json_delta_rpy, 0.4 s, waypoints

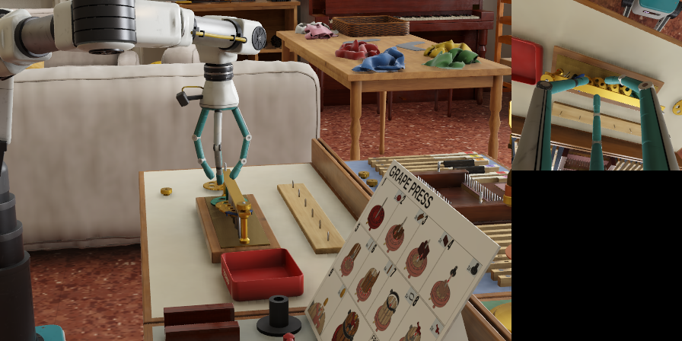R 483 -291 144, 0 1 -100, 33 94 1, 38, tips 0 -25 200, 22 13 200, -22 13 200. Camera 84 -1965 616, 26 93 -26, 96 -28 -2

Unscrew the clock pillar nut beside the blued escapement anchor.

{"arm": {"position": {"x": 16.0, "y": -110.8, "z": 5.4}, "rotation": {"roll": -0.5, "pitch": 0.0, "yaw": -28.7}, "thumb": {"thumb_x": 0.0, "thumb_y": 0.1, "thumb_z": 0.0}, "index": {"index_x": -0.1, "index_y": 0.1, "index_z": 0.1}, "middle": {"middle_x": -0.2, "middle_y": 0.0, "middle_z": 0.1}}}
